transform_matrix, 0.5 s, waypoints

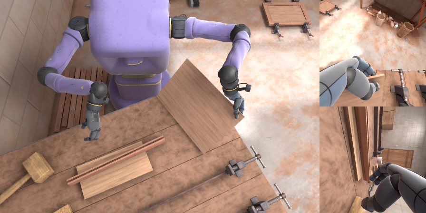R 695 -184 134, 31 -70 -65, 91 41 -1, 45, tips 17 10 105, 26 70 106, 7 70 106. L 652 473 181, 82 -4 -57, 44 -60 67, 0, tips 17 -31 104, 26 -46 105, 7 -46 106. Camera 1033 121 1079, -43 2 -90, 3 100 1
right matrix: -0.277 0.910 0.308 0.695 0.584 0.414 -0.698 -0.184 -0.763 -0.014 -0.647 0.134; gripper: 0.045; thumb: 0.017 0.010 0.105; index: 0.026 0.070 0.106; middle: 0.007 0.070 0.106
left matrix: 0.363 0.437 0.823 0.652 0.800 -0.598 -0.035 0.473 0.477 0.672 -0.567 0.181; gripper: 0.000; thumb: 0.017 -0.031 0.104; index: 0.026 -0.046 0.105; middle: 0.007 -0.046 0.106

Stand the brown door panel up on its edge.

right matrix: -0.277 0.910 0.308 0.694 0.584 0.414 -0.698 -0.184 -0.763 -0.013 -0.646 0.134; index: 0.026 0.071 0.106
left matrix: 0.565 0.566 0.601 0.725 0.515 -0.810 0.279 0.373 0.645 0.152 -0.749 0.246; thumb: 0.021 -0.055 0.092; index: 0.026 -0.027 0.093; middle: 0.007 -0.035 0.100
